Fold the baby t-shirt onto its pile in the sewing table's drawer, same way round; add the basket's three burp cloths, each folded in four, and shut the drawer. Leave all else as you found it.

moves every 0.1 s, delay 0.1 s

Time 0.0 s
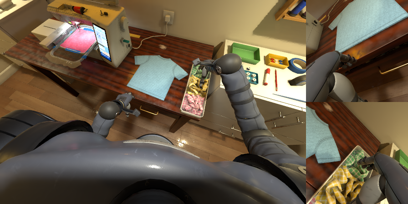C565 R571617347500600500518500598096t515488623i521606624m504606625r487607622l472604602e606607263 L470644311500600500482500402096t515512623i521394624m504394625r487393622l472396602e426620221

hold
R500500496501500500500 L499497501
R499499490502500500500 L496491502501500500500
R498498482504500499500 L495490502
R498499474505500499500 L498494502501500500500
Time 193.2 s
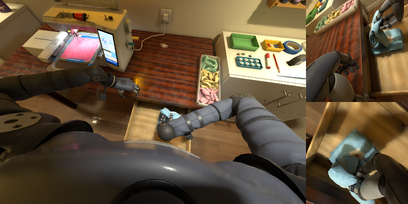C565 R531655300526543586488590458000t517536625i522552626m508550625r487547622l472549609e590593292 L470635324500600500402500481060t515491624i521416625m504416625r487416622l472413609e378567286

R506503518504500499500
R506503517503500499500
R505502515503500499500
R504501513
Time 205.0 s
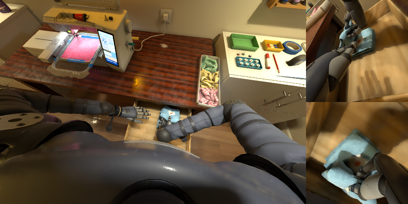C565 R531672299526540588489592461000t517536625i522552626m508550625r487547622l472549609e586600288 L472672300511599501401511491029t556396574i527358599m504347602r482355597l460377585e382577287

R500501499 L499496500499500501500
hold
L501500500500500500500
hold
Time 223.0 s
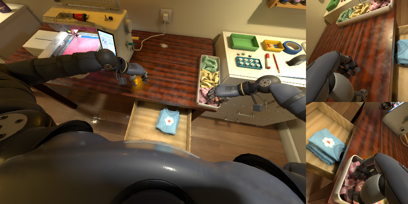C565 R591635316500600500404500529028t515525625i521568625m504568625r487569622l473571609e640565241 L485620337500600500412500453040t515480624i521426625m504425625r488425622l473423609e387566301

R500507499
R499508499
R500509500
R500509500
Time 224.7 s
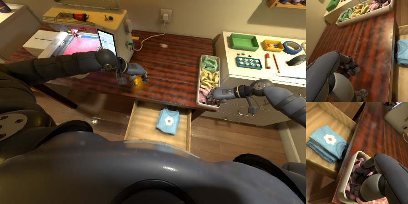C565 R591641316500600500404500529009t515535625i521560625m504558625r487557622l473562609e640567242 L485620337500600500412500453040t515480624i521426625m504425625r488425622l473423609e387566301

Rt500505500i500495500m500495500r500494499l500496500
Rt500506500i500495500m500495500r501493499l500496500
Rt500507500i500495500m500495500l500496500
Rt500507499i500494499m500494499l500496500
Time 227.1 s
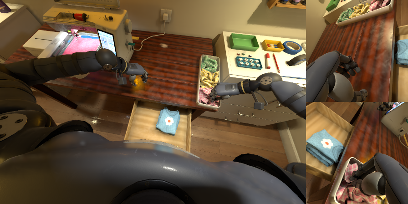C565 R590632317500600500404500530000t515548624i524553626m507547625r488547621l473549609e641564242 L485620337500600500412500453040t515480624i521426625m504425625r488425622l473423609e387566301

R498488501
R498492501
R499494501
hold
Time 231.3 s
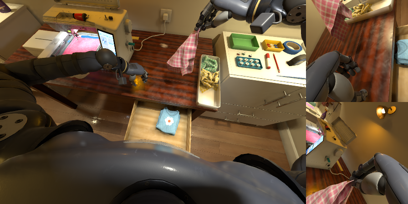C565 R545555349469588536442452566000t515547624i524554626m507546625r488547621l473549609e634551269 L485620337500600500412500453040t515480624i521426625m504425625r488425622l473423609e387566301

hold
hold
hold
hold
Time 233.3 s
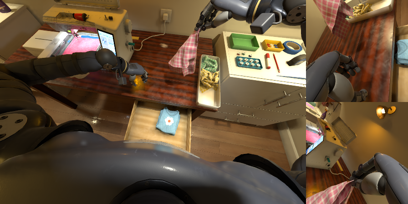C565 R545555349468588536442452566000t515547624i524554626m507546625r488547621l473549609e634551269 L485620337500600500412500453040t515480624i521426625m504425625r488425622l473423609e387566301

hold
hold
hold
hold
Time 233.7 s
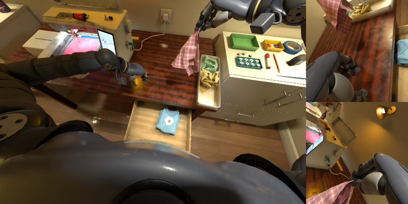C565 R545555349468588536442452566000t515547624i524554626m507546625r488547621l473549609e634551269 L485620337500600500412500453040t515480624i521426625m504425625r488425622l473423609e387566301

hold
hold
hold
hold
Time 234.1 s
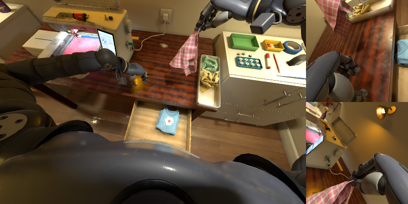C565 R545555349468588536442452566000t515547624i524554626m507546625r488547621l473549609e634551269 L485620337500600500412500453040t515480624i521426625m504425625r488425622l473423609e387566301

hold
hold
hold
hold
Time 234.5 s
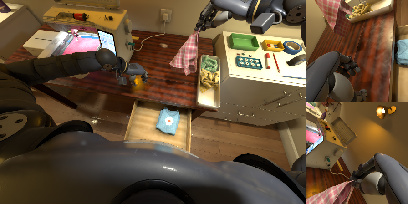C565 R545555349468588536442452566000t515547624i524554626m507546625r488547621l473549609e634551269 L485620337500600500412500453040t515480624i521426625m504425625r488425622l473423609e387566301

hold
hold
hold
hold
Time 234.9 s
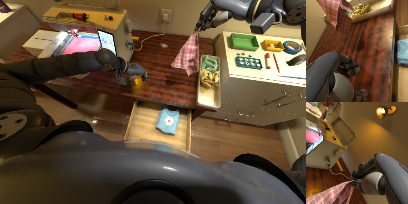C565 R545555349468588536442452566000t515547624i524554626m507546625r488547621l473549609e634551269 L485620337500600500412500453040t515480624i521426625m504425625r488425622l473423609e387566301

hold
hold
hold
hold
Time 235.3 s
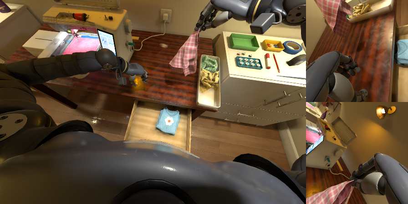C565 R545555349468588536442452566000t515547624i524554626m507546625r488547621l473549609e634551269 L485620337500600500412500453040t515480624i521426625m504425625r488425622l473423609e387566301

hold
hold
hold
hold
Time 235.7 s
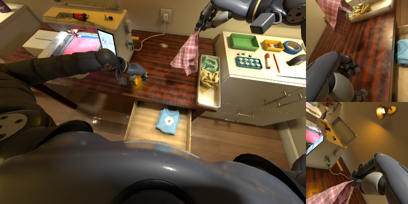C565 R545555349468588536442452566000t515547624i524554626m507546625r488547621l473549609e634551269 L485620337500600500412500453040t515480624i521426625m504425625r488425622l473423609e387566301

hold
hold
hold
hold
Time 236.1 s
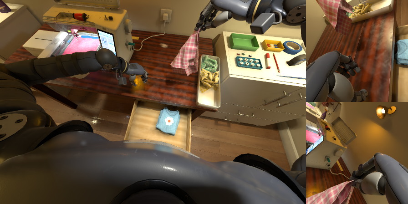C565 R545555349468588536442452566000t515547624i524554626m507546625r488547621l473549609e634551269 L485620337500600500412500453040t515480624i521426625m504425625r488425622l473423609e387566301

hold
hold
hold
hold
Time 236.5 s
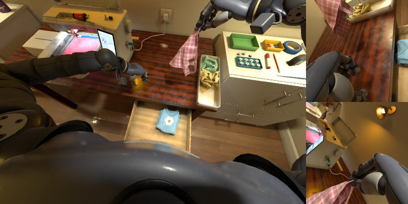C565 R545555349468588536442452566000t515547624i524554626m507546625r488547621l473549609e634551269 L485620337500600500412500453040t515480624i521426625m504425625r488425622l473423609e387566301

hold
hold
hold
hold
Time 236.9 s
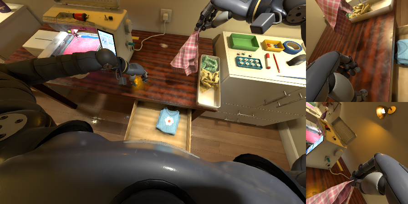C565 R545555349468588536442452566000t515547624i524554626m507546625r488547621l473549609e634551269 L485620337500600500412500453040t515480624i521426625m504425625r488425622l473423609e387566301

hold
hold
hold
hold
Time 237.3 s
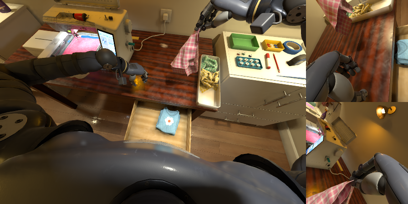C565 R545555349468588536442452566000t515547624i524554626m507546625r488547621l473549609e634551269 L485620337500600500412500453040t515480624i521426625m504425625r488425622l473423609e387566301

hold
hold
hold
hold
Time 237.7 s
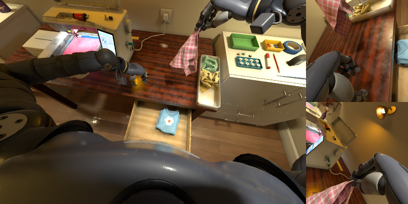C565 R545555349468588536442452566000t515547624i524554626m507546625r488547621l473549609e634551269 L485620337500600500412500453040t515480624i521426625m504425625r488425622l473423609e387566301

hold
hold
hold
hold
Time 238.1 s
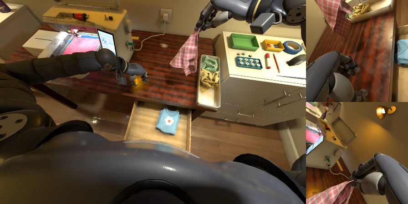C565 R545555349468588536442452566000t515547624i524554626m507546625r488547621l473549609e634551269 L485620337500600500412500453040t515480624i521426625m504425625r488425622l473423609e387566301

hold
hold
hold
hold
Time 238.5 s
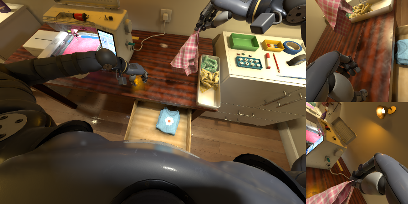C565 R545555349468588536442452566000t515547624i524554626m507546625r488547621l473549609e634551269 L485620337500600500412500453040t515480624i521426625m504425625r488425622l473423609e387566301

hold
hold
hold
hold
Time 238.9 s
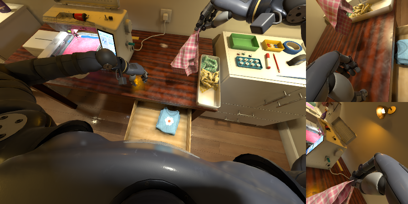C565 R545555349468588536442452566000t515547624i524554626m507546625r488547621l473549609e634551269 L485620337500600500412500453040t515480624i521426625m504425625r488425622l473423609e387566301

hold
hold
hold
R500500500500501500500 L500500500501498499500
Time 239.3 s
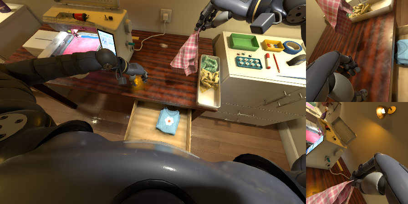C565 R545555349468588536442452566000t515547624i524554626m507546625r488547621l473549609e634551269 L485620337500600500412500453040t515480624i521426625m504425625r488425622l473423609e387566301

R500500500500502500500 L500499500501496497500
R500500500500503500500 L500499499502495496500
R500500500500504500500 L501499498502493495500
R500501501500505500500 L502499498502491493500
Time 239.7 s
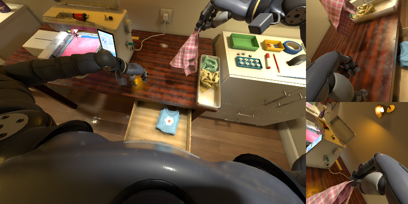C565 R546555349470588537444452567000t515547624i523554626m507546625r488547621l473549609e634551269 L485620337503600502414504449040t515480624i521426625m504425625r488425622l473423609e386567299

R500501501499506500500 L502499498503490492500
R499501501499507500500 L501499499504489493500
R499501501500507499500 L502499498504489492500
R500501501500506499500 L503499498503489492500
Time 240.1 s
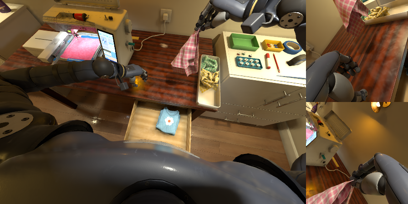C565 R546556350473588538450453573000t516547624i523554626m507546625r488547621l473549609e633551270 L486619337514599507424515437040t515480624i521426625m504425625r488425622l473423609e384569295

R500501501499506500500 L503499498503489492500
R500501501499506500500 L504498497503489492500
R500501501500506500500 L504499497503489492500
R500501501500507499500 L505499497504490492500
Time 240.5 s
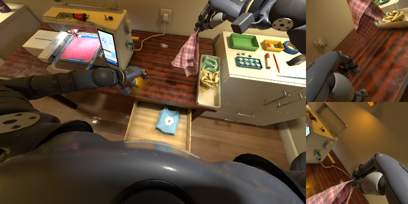C565 R546556350477589540457454578000t516547624i523554627m507546625r488547621l473549609e632551272 L488618336524596515439527426040t515480624i521426625m504425625r488425622l473423609e383573291

R499501501499507499500 L505499497504490492500
R499500500499506500500e497495505 L505499497503489492500
R500501500499506500500 L505498497503489492500
R500501501500506499500 L506498497504489492500
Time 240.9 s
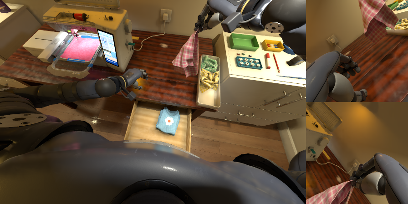C565 R546557351482589541464455582000t516548624i523555627m507546625r488547621l473549609e631550274 L490618335532591525456538419040t515480624i521426625m504425625r488425622l473423609e384581287

R500501501500506499500 L506499497504489492500e509520494
R500501501499506500500 L505499497503489492500
R500500501499507500500 L505499497503489492500
R499500501500506500500 L506498497501490491500
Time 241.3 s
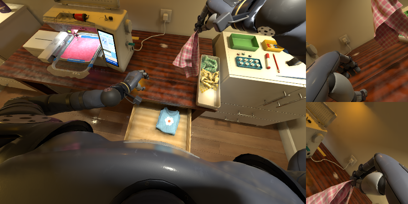C565 R546558351486590541472456586000t516548624i523555627m507546625r488547621l473549609e629550277 L493617334538585536475547415040t515480624i521426625m504425625r488425622l473423609e388590284

R499501501500506500500 L506498497500491490500
R500502501499506500500 L507498497499491490500
R500501501499505500500 L507499497498492490500
R500501501500505500500 L507498497498492489500
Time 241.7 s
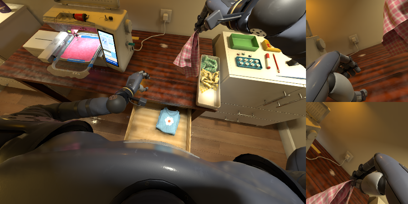C565 R546558352490590542481457588000t516548624i523555627m507546625r488547621l473549609e627550280 L496616333545579542495549413040t515480624i521426625m504425625r488425622l473423609e393599280

R500501501500506499500 L507498497498492489500
R499501500499506499500 L508498496499492489500
R499500501499505500500 L509498496499491489500e517518492
R500500501500505500500 L509498496498492489500e518517493
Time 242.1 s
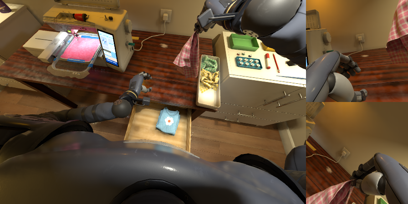C565 R546559352494591542488458590000t516548624i523555627m507546625r488547621l473549609e625549283 L500615332552572546514546412040t515480624i521426625m504425625r488425622l473423609e399607275

R500501501500506500500 L510498497498492489500e519518490
R500501501499506500500 L510498496498492489500
R500500501499505500500 L510498496498492489500
R499501500500505500500 L511498496498492489500
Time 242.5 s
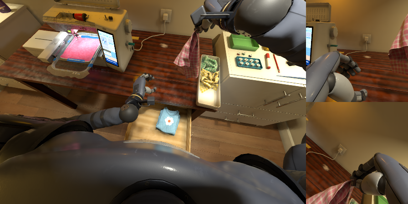C565 R546559353498591541496459591000t516548624i523556627m507546625r488547621l473549609e622549286 L504613330558563551533540414040t515480624i521426625m504425625r488425622l473423609e407614271

R500501501500506500500m498491494 L511497495499492489500
R500501501499506500500 L511497495499491489500
R499501501499505500500 L512498496498491489500
R500501501500505499500 L513497496498492489500e526511491
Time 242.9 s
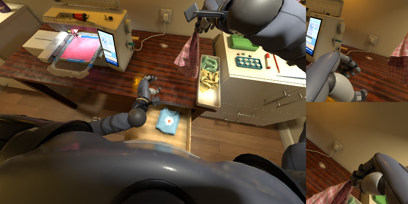C565 R546559353501591541503459591000t515548624i523556627m505545624r488547621l473549609e620548289 L509612329561554558550531419040t515480624i521426625m504425625r488425622l473423609e418621265

R500500501500505500500 L513497495498492489500e525509491
R500500501499506500500 L513497495498492489500e526509489
R500501501499506500500 L513497495498492490500
R499501500500505500500 L513497495499492489500
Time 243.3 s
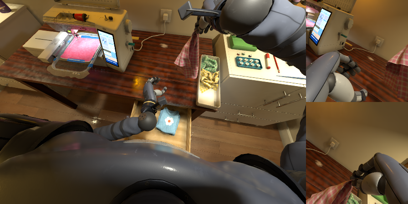C565 R546560354504592540511460591000t515548624i523556627m504545624r488547621l473549609e617548291 L515610327562546564564518425040t515480624i521426625m504425625r488425622l473423609e430626260

R499500500500505500500 L513497495499492489500
R500500501499505500500 L512497495498493491500
R500500501499504500500 L510498496498494492500
R500500500500503500500 L508499497499496494500
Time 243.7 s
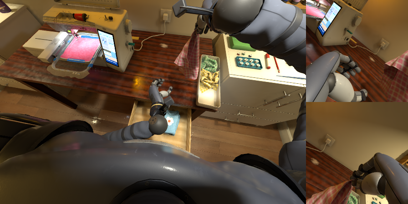C565 R546560354507592538518461590000t515548624i523556627m504545624r488547621l473549609e614547294 L520608325560538570574506433040t515480624i521426625m504425625r488425622l473423609e442628255

R500500500 L506499498500497496500
R499500500500501500500
hold
hold
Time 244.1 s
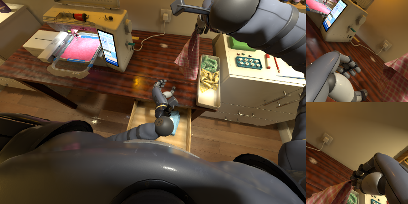C565 R546560354509592538521461590000t515548624i523556627m504545624r488547621l473549609e613547295 L523608325559534573578500437040t515480624i521426625m504425625r488425622l473423609e446629253

R500500500 L500499500
hold
hold
hold
hold
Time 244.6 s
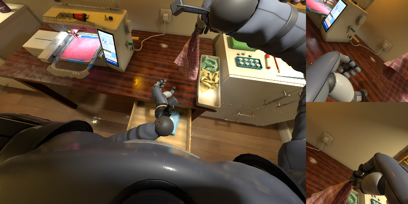C565 R546560354509592538521461590000t515548624i523556627m504545624r488547621l473549609e613547295 L523608325559534573578500437040t515480624i521426625m504425625r488425622l473423609e446629253

R500500500500502500500e499497502
R501500500500504500500e496495503 L502499500501499499500
R501500500500506499500 L503498500501498499500
R502501499500508500500 L504497500502497499500
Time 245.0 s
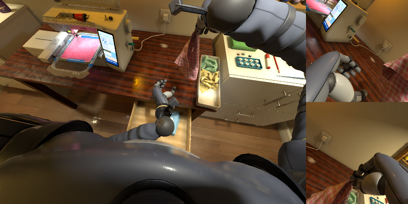C565 R546560354510592537524461589000t515548624i523556627m504545624r488547621l473549609e612546296 L524608325558533574579500438040t515480624i521426625m504425625r488425622l473423609e447629253

R503501499500511500500e493491506 L505496500502497499500
R503501499500512500500e489485507 L506495500502496498500
R503501500500513500500e490481506 L506495500503496498500
R503501500500513500500e489482506 L506496501503496498500
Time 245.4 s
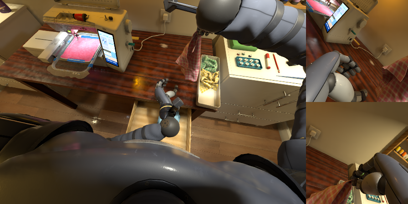C565 R548561354516592535539461584000t515548624i523556627m504545624r488547621l473549609e609542298 L526606325555529578582500443040t515480624i521426625m504425625r488425622l473423609e452629253

R504501500500513499500e488483506 L506496501503496498500
R503502499500513499500e488474504 L506496500503496499500e511499504
R503501499500513500500e488466501 L506495500503496498500e511499508
R503500499500513500500e486466500 L507495501502496498500e510498510
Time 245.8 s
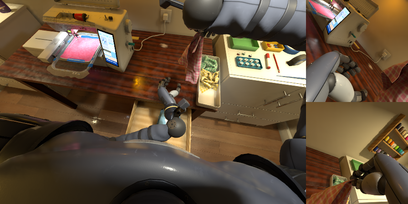C565 R550562353523592532554461574000t515548624i523556627m504545624r488547621l473549609e604533300 L528603325550524583585501448040t515480624i521426625m504425625r488425622l473423609e457628253

R503501500499513500500e485469500 L506496501502496498500e510498511
R504501500499513500500e484473500 L506496500503496499500e509498511
R504501500500513500500e484477499 L507496501503496499500e510498511
R503501500500513500500e483479500 L507495501503496498500e510497511
